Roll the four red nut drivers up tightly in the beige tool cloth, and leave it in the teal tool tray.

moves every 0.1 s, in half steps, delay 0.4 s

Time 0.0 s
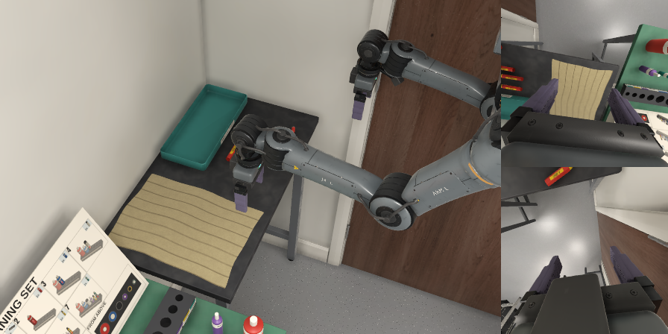C548 R585807586500600500538500593094e662761540 L503804499500600500462500408094e579749451

hold
B503503500
B510510500
B520520500
B530530500
B523537500
B508540500
B499541500
B498540500
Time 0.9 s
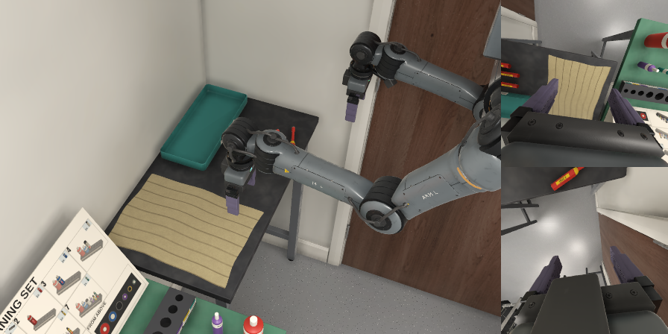C548 R575807582500600500538500593094e652761535 L492804495500600500462500408094e569749446

B499537500
B500530500
B500521500
B500512500
hold
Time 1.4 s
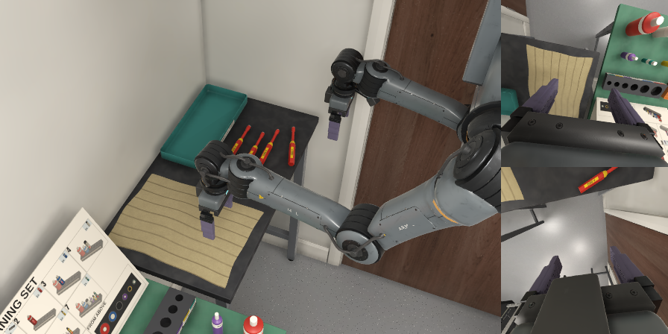C548 R564807562500600500538500593094e641761516 L481803475500600500462500407094e558749426

hold
hold
hold
hold
hold
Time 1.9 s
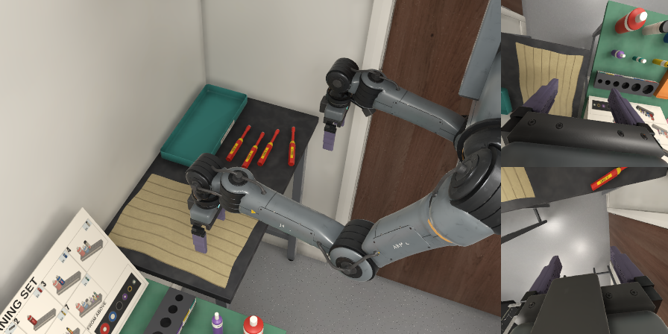C548 R562807556500600500538500593094e639761510 L479804469500600500462500408094e556749421

hold
L500500500500502500500
L497498499501508502500
L494494496501518504500
L494492494504526505500
L491488493505536507500
L488486491503544509500
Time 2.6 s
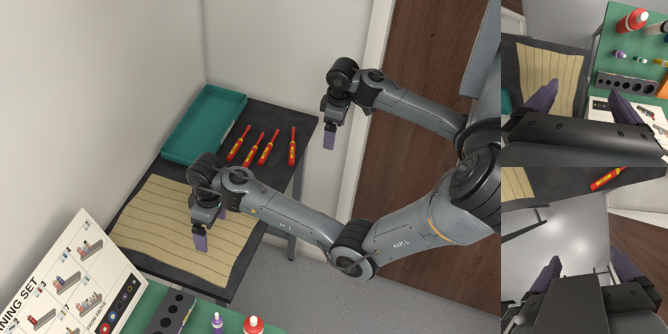C548 R562807556500600500538500593094e639761510 L479803469500600500461500408094e556749420

L487482488503550514500
L486480486502554516500
L486478484500558517500
L485474482498562518500e518512485
L485472480496564518500e520512485
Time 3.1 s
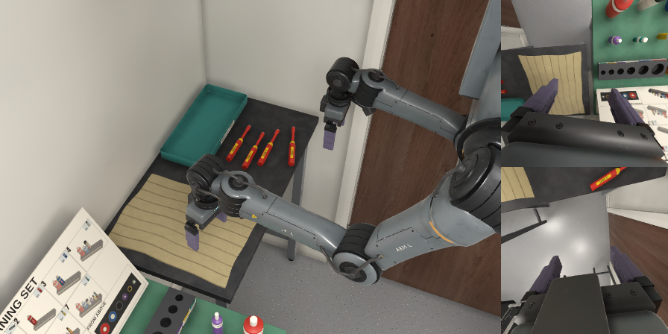C548 R562807556500600500538500593094e639761510 L477800467493600504433499426094e558751417

L490474482492562520500e517510483
L487472481490560520500
L490474482490556520500
L491474482490550520500
L495478485491544516500
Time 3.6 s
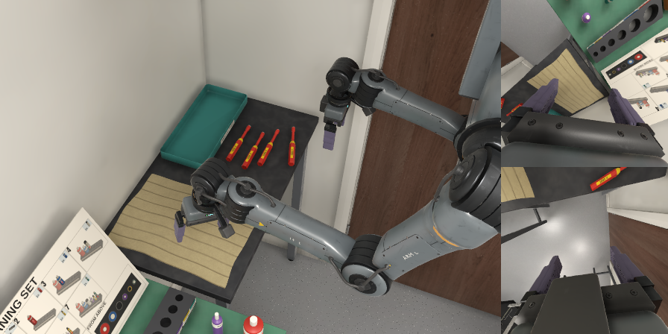C548 R562807556500600500538500593094e639761510 L473793462480597511405483475094e563754413

L493482487492536513500
L495484491493528511500
L497490492494520508500
L499494496498510505500
L499498498498504501500
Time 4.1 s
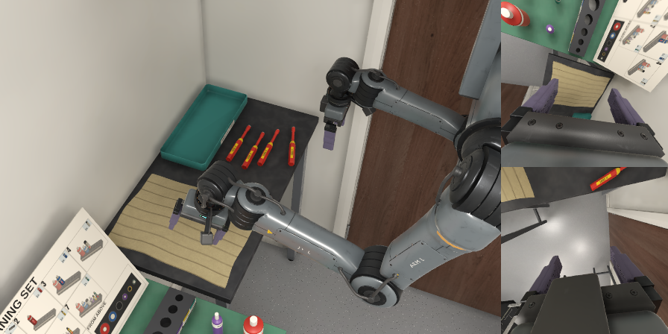C548 R562807556500600500538500593094e639761510 L471786458469594514409466524094e566756409

hold
hold
hold
R481490513505494507460 L501490502500498500460
R457478528509486514460 L501480502500498500460
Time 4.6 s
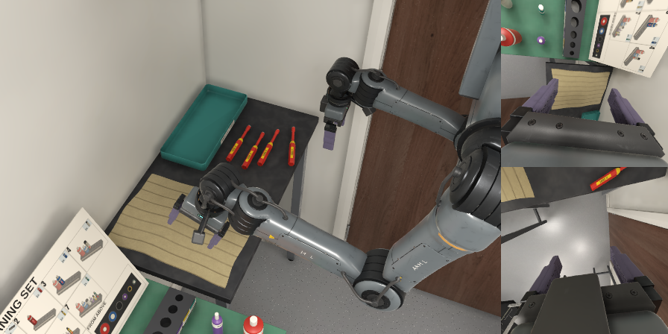C548 R562807556500600500538500593094e639761510 L470784456466593515415463538094e566756408

R432466541513478519460 L500468500500500500460
R414458551517470524500 L500460500
R407452556517466526460 L498456501
R407450556516462522467 L497454499500500500460
R407452554515456514500 L499454498500500500467
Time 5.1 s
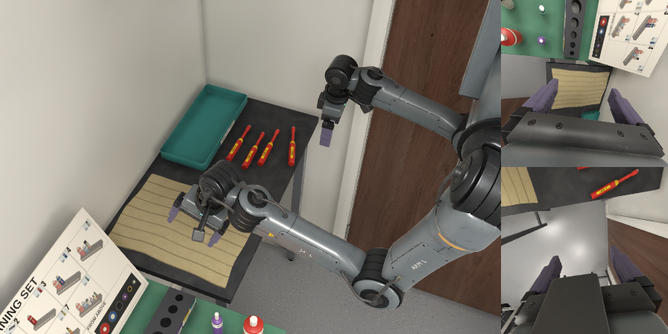C548 R555804560493600504531498595088e635761512 L470781456466593515415463537094e566756409

R408454553513450508500 L501456502
R416454551512444498500 L501458502
R423456546509442490500 L500458500
R427458545510442486500 L499460498
R429462544509442484500 L500462500
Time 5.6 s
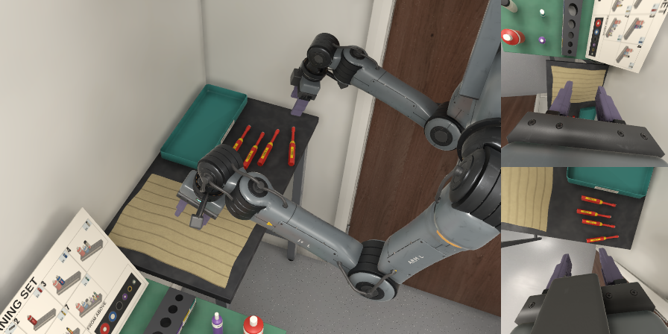C548 R530791575472595512495486599051e615757520 L470769456466593515415463537033e563754414

R430462543509444484500 L500464500
R430460543509444484500 L498464501
R432462543509444484500 L498464501
R438466541508448487500 L500466500
R454476531505460490500 L502474499
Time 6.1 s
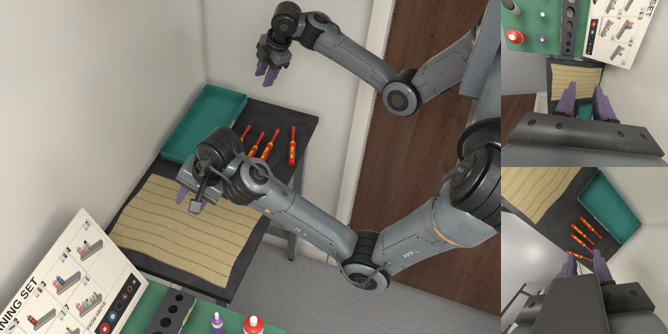C548 R508780588478597505441482579033e591740539 L470758456466593515415463537033e560752417

R471484519504474492500 L500484500
R488494508503488497500 L500494500
hold
L502500499
hold
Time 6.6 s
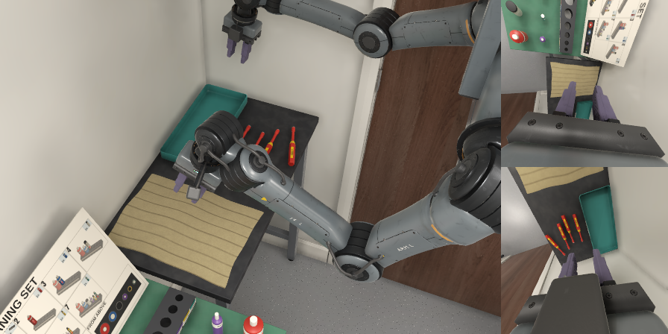C548 R492771599488599504410488543033e576712555 L470749456466593515415463537033e557750420

L500500500
R500504500e501508497 L500504500
R500510500e501514496 L500510500e501512497
R499520498e499520498 L500518500e501520497
R499526498e500526500 L500526500e500526500
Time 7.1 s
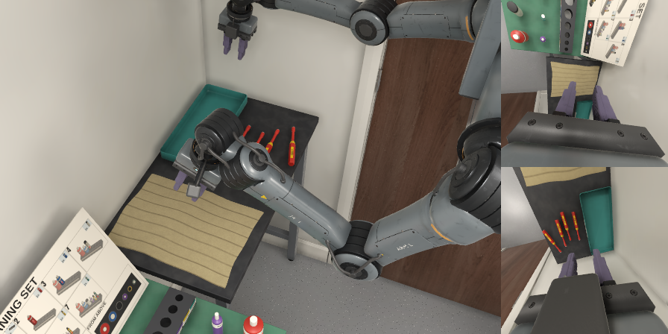C548 R491770599489599505409488540033e576711556 L470748456466593515415463537033e557750420

R500530500e500532500 L500532500e500532500
R501536502e500536500 L500536500e502538499
R500544500e500540500 L500542500e504542499
R500550500e500540500 L500550500e505544496
R500546500e500540500 L500548500e503542497
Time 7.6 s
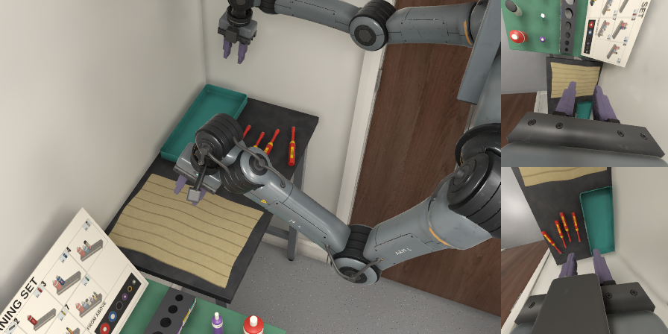C548 R491775599489599505409488540033e576717555 L470753456466593515415463537033e557755420

R500542500e500540500 L500542500e502542499
R500540500e500540500 L500538500e500542500
R500542500e500540500 L500542500e502542499
R500538500e500540500 L500540500e500540500
R500538500e500540500 L500538500e500540500
